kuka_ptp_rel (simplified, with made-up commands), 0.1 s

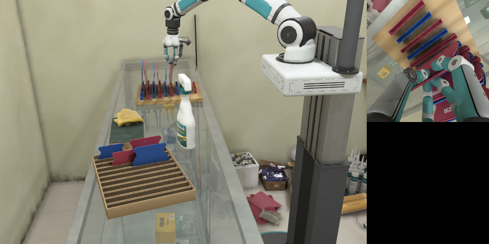R joints 49 56 61 1 60 -49, 529 -530 185, 4 -3 -100, 100 -1 4, 1, tips 0 -8 146, 25 -11 145, 6 7 144, -5 7 144, -26 -8 146. Torso joints 966. Base. Camera 590 1444 696, -5 -92 -40, -100 7 -2

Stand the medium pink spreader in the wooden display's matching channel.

PTP_REL {A1 0.66, A2 -0.97, A3 2.60, A4 1.57, A5 -2.30, A6 -1.17}
GRIP(0.3)
